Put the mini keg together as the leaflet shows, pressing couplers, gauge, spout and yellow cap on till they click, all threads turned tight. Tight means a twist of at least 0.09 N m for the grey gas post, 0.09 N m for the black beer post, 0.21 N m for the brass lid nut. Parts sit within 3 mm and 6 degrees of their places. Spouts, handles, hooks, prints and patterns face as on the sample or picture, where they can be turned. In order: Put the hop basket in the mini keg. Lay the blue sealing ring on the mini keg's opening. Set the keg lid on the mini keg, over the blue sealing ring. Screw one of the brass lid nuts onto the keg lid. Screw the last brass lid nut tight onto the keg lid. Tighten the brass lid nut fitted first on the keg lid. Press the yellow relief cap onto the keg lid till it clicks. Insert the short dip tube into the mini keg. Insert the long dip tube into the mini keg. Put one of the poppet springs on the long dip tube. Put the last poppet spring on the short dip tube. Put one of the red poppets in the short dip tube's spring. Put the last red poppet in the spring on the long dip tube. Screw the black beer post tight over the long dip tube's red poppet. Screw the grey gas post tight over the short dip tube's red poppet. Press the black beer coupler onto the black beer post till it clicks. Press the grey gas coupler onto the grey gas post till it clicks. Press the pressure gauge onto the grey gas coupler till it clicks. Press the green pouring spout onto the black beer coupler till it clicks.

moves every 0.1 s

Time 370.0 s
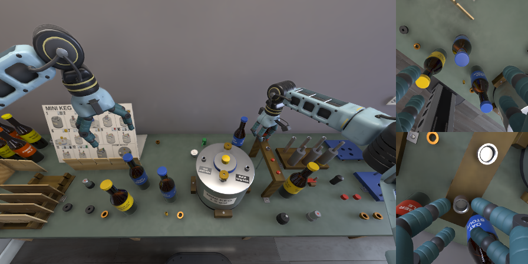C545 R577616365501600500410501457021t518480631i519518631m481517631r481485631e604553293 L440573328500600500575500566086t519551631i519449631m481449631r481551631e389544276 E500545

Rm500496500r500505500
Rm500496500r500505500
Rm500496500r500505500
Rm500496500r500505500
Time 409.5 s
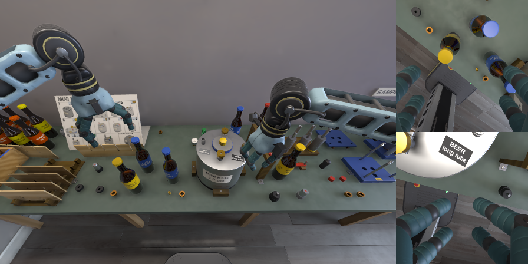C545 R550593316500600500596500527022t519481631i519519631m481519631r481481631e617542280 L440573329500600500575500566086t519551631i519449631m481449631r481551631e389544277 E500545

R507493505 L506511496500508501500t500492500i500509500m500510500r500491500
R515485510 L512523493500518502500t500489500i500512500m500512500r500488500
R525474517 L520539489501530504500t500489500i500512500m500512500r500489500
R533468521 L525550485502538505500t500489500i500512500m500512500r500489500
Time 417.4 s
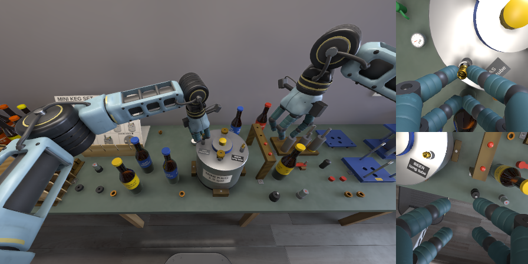C545 R569573329500600500596500527022t519481631i519519631m481519631r481481631e619538275 L505600349508598516544511411006t519511631i519489632m481494631r481507631e433551305 E500545

hold
L499503500497501498500
L498506500495501497500
L498508500
L498508499
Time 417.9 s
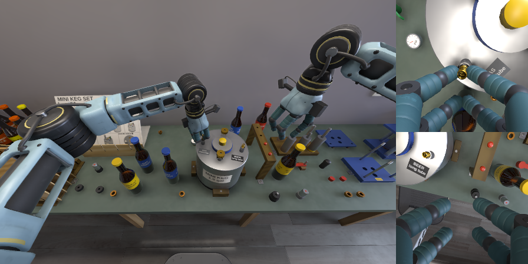C545 R569573329500600500596500527022t519481631i519519631m481519631r481481631e619538275 L505602349510599512543507410006t519511631i519489632m481494631r481507631e432552305 E500545

L499507499
L499506499
L499504499
hold
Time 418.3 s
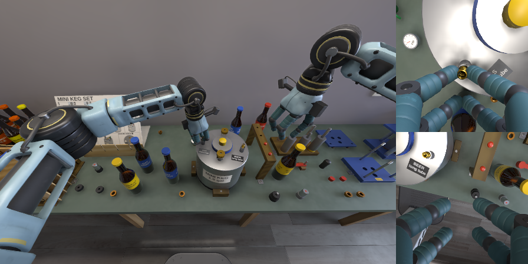C545 R569573329500600500596500527022t519481631i519519631m481519631r481481631e619538275 L505604349510599512543506410006t519511631i519489632m481494631r481507631e432553305 E500545

hold
hold
hold
hold
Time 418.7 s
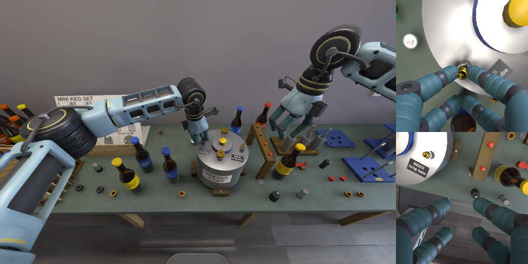C545 R569573329500600500596500527022t519481631i519519631m481519631r481481631e619538275 L505604349510599512543506410006t519511631i519489632m481494631r481507631e432553305 E500545

L499500498
hold
hold
hold
Lt500495498i500507497m500504498r500496498
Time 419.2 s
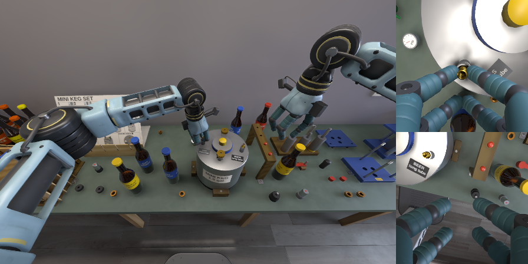C545 R569573329500600500596500527022t519481631i519519631m481519631r481481631e619538275 L505604349510599512543506410006t519511631i519489632m481494631r481507631e432553305 E500545

Lt500498499i500503499m500502499r500498499
Lt500501500i500499500m500499500r500501500
Lt500503500i500497500m500497500r500503500
Lt500505500i500495500m500495500r500505500
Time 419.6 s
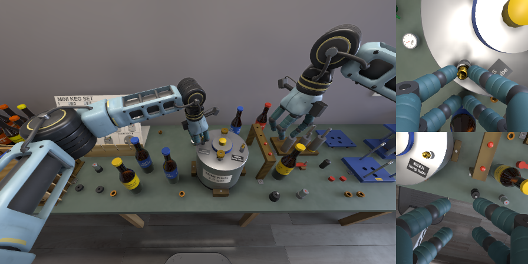C545 R569573329500600500596500527022t519481631i519519631m481519631r481481631e619538275 L505604349510599512543506410010t519514631i519487632m481492631r481509631e432553305 E500545

Lt500509500i500490499m500489500r500510500
Lt500505500i500493499r500509500
Li500496499r500507500
Li500500499
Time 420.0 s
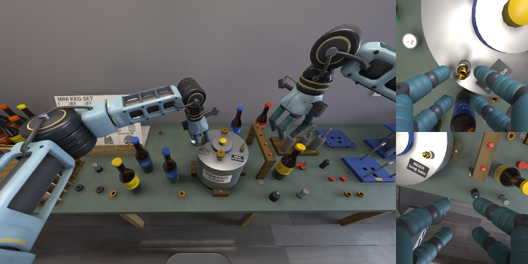C545 R569573329500600500596500527022t519481631i519519631m481519631r481481631e619538275 L505604349510599512543506410024t519520631i519480631m481482631r481518631e432553305 E500545

Lm500498500
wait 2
Rt500498501i500502501m500502501r500498501
Rt500488503i500512503m500512503r500488503
Rt500472504i500528504m500529504r500471504
Rt500464501i500539500m500540500r500460500
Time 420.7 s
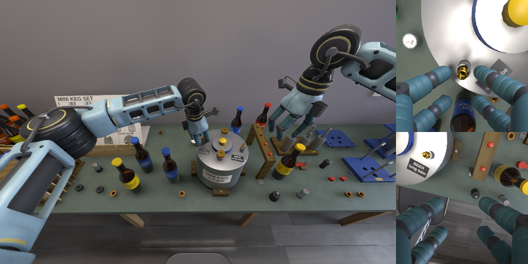C545 R569573329500600500596500527047t519468634i519530634m481530634r481470634e619538275 L505604349510599512543506410023t519520631i519481631m481481631r481519631e432553305 E500545

Rt500466497i500536497m500536497r500464497
hold
Ri500511497
hold
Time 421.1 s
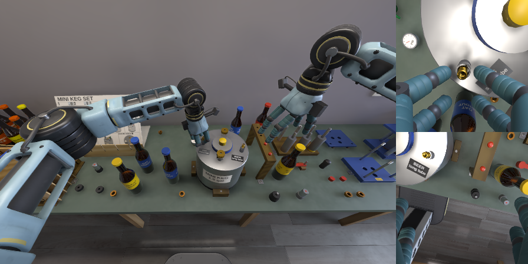C545 R569573329500600500596500527112t519435632i519564632m481565632r481435632e619538275 L505604349510599512543506410023t519520631i519481631m481481631r481519631e432553305 E500545

hold
R500505503500513500500t500511499i500490499m500490499r500510499 L499489499
R502510507500527500500t500512500i500488500m500488500r500512500 L496478498
R503515510500539500500t500511499i500489499r500510499 L484470495499501500500
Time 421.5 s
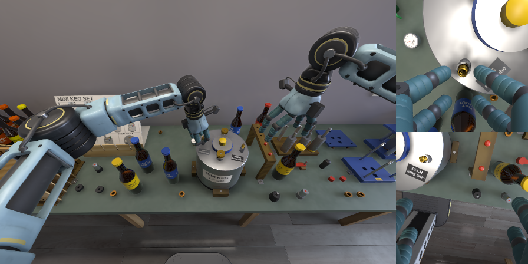C545 R570575331500600500599500514099t519443631i519558632m481558632r481442632e619539275 L505601348510599512543506410023t519520631i519481631m481481631r481519631e432552305 E500545

R504517512500545499500t500511499i500489499m500490499r500510499 L470469491498501501500
R504518512500547499500t500511497i500489499m500490499r500510499e498500503 L457473487498500502500
R504519512500548499500t500513490i500488493m500489497r500511496e498501503 L449477485498500503500
R504518512501548500500t500518483i500486487m500488489r500512489 L446480483497500503500
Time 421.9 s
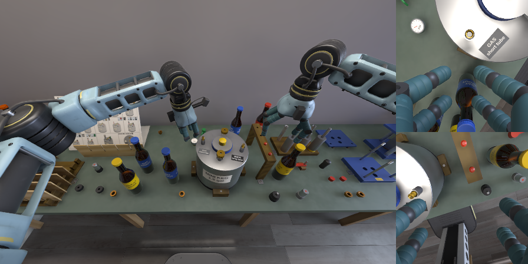C545 R571581335500600499592500461071t519458627i519545630m481546631r481454630e618539276 L493592345509599510543505410023t519520631i519481631m481481631r481519631e422548302 E500545

R504518512501548500500t500515485i500484483m500483483r500518483 L446481483497500503500
R504518512501548500500t500510489i500487486m500485484r500515485 L446481483496500503500
R504519513500549499500t500508494i500490490m500489488r500511488 L446481483496500503500
R505519512500549499500t500508496i500491493m500492492r500508492 L445481483496500503500
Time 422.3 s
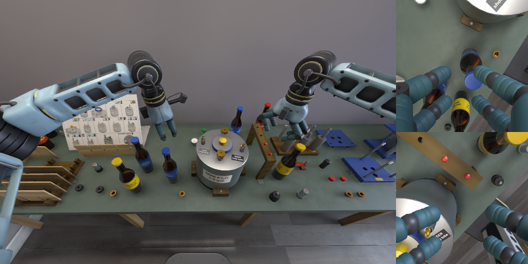C545 R573588340500600500556500417037t518474611i519528613m481528614r481472614e618541278 L475585340506600507543504410023t519520631i519481631m481481631r481519631e408547295 E500545

R505519512500549500500t500509498i500492496m500492495r500507495 L445481483497500503500e467492474
R505518512501548500500i500491498m500491497r500509497 L445481483497500503500
R505518512501548500500t500503499i500499499m500499499r500501499e495501507 L446482483497500503500
R504519512500548499500t500504499i500498498m500498498r500502498 L447482484496500503500
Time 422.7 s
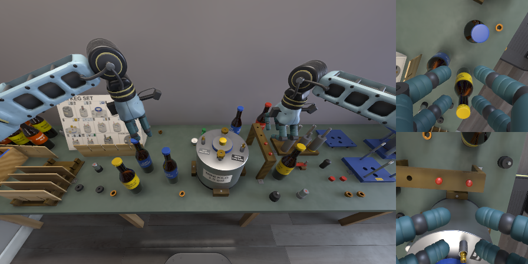C545 R575593344500600500509500400021t518483609i519519609m481520609r481480609e617542280 L459580335504600505543503410023t519520631i519481631m481481631r481519631e397544286 E500545

R505518513500549500500t500501500i500499500m500499500r500501500 L449483485496500503500
R505519513500549500500t500501500i500496499m500495499r500504499 L457485487
R505519513501548500500t500499501i500497501m500496501r500504501 L466488489498500502500
R505519512501548499500t500501500i500499500m500499500r500501500 L480493492
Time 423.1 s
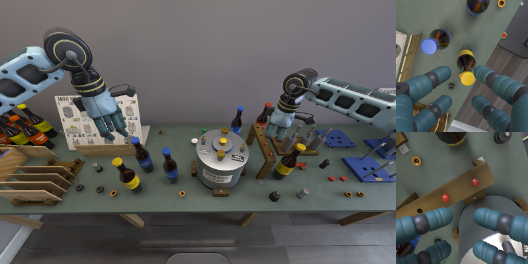C545 R577601349500600500447499415017t518484609i519517608m481517608r481482608e615544283 L442574330501600501542500409023t519520631i519481631m481481631r481519631e390544278 E500545

R506519512500548499500t500499501i500499501m500499501r500501501 L490497496
R505519512500549500500t500499500 L497499498
R505519513500549500500e492503508
R505519512501548500500
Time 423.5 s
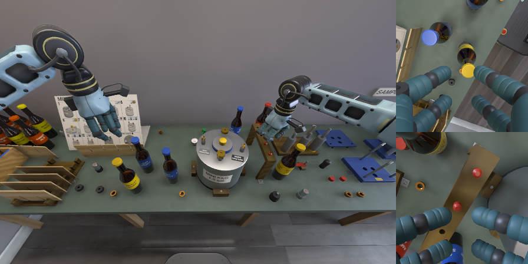C545 R578608354500600499409500458017t518484609i519516609m481517609r481483609e613546285 L439573329500600500542500409023t519520631i519481631m481481631r481519631e389544276 E500545

R505518512501547500500
R505516511501544500500
R504514510500539500500
R503509506500526500500
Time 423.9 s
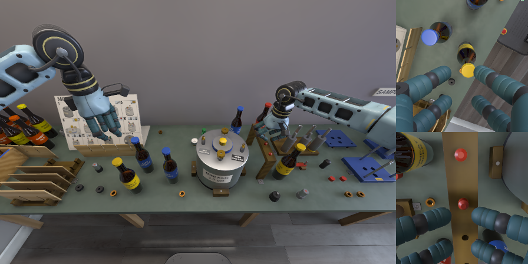C545 R580613358500600500400500503017t518483609i519516609m481516609r481483609e610547288 L439573329500600500542500409023t519520631i519481631m481481631r481519631e389544276 E500545

hold
hold
R500500499
hold
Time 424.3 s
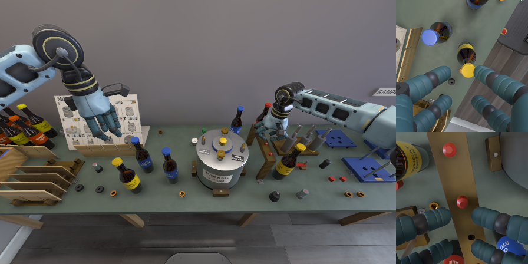C545 R580615359500600500402500520017t518483609i519516609m481516609r481483609e610548289 L439573329500600500542500409023t519520631i519481631m481481631r481519631e389544276 E500545

hold
hold
hold
L501499499
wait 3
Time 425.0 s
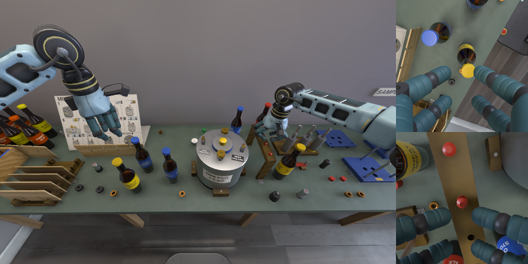C545 R580615359500600500402500520017t518483609i519516609m481516609r481483609e610548289 L439573329500600500542500409023t519520631i519481631m481481631r481519631e389544277 E500545

R500506499
R499513499501501499500
R499517498
R499515498
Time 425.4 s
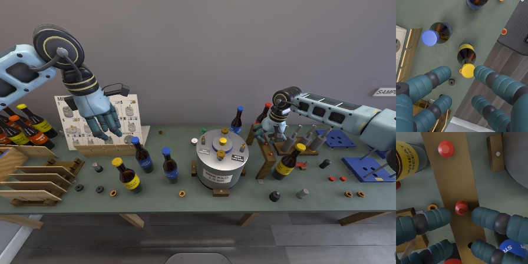C545 R580619359501600500402500521017t518483609i519516609m481516609r481483609e609549289 L439573329500600500542500409023t519520631i519481631m481481631r481519631e389544277 E500545

R500509499500500500500
R500504499
hold
R500500499
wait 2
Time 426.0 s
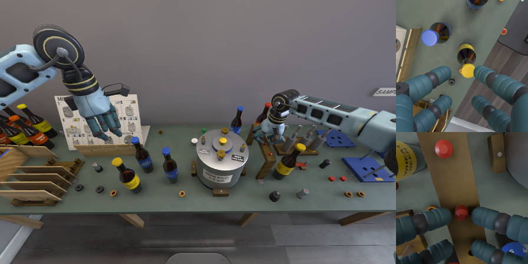C545 R580621359500600500402500521017t518483609i519516609m481516609r481483609e609550289 L439573329500600500542500409023t519520631i519481631m481481631r481519631e389544277 E500545

R500501499
R500502499t500505500i500495500m500495500r500505500
R500502499
Rt500505500i500495500m500495500r500505500
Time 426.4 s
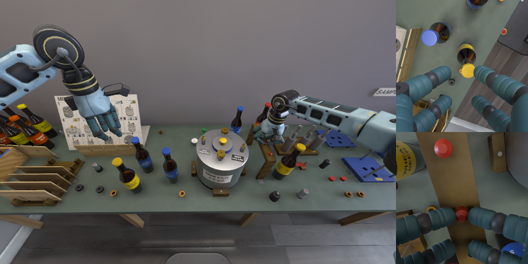C545 R580622359500600500402500521009t518487609i519513609m481513609r481486609e609551290 L439573329500600500542500409023t519520631i519481631m481481631r481519631e389544277 E500545

Rt500499500i500500501m500495500r500500499
Rt500499500i500501500m500495500
Rm500495500
Rm500495500
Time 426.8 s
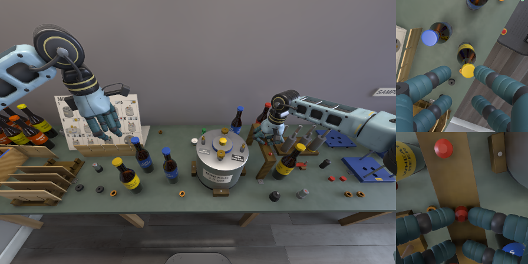C545 R580622359500600500402500521010t518486609i519513609m481507609r481486608e609551290 L439573329500600500542500409023t519520631i519481631m481481631r481519631e390544277 E500545

Rt500501499i500497499m500499499r500502499
Rt500503498i500495497m500498497r500504498
hold
Ri500496498r500503499
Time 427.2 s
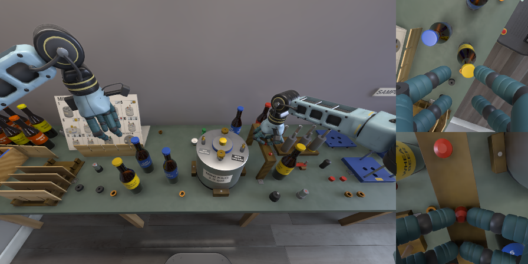C545 R580622359500600500402500521008t518487608i519512608m481505607r481489607e609551290 L439573329500600500542500409023t519520631i519481631m481481631r481519631e390544277 E500545

R500496499
R500492499
R500489499
R500488499
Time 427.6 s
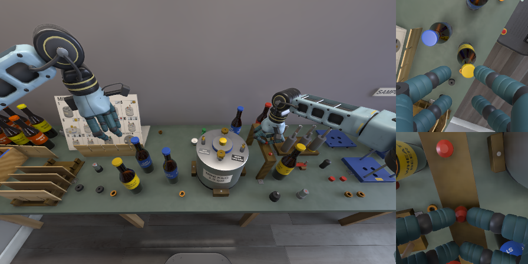C545 R580619359500600500402500521008t518487608i519512608m481505607r481490607e609550289 L439573329500600500542500409023t519520631i519481631m481481631r481519631e389544276 E500545

R500488499
R500488499
R500491499
hold
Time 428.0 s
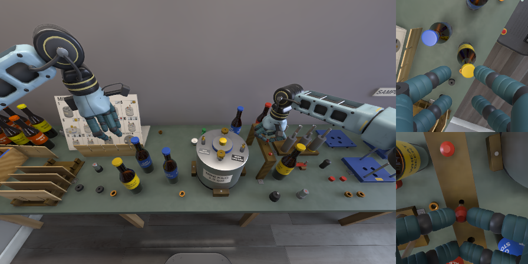C545 R580616359500600500402500521008t518487608i519512608m481505607r481490607e609549289 L439573329500600500542500409023t519520631i519481631m481481631r481519631e389544277 E500545

hold
hold
R500488498
R500475498
R498459498
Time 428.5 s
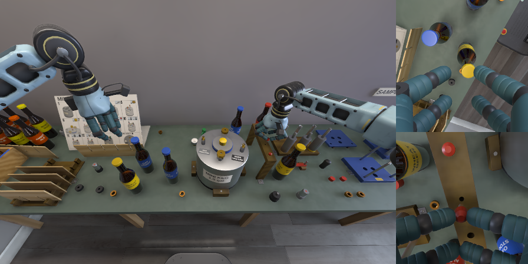C545 R580613359500600500402500521008t518487608i519511608m481505607r481490607e610547288 L439573329500600500542500409023t519520631i519481631m481481631r481519631e389544276 E500545

R493449499
R483445498500498500500
R471448498e486478507
R457459497500496501500e480481513
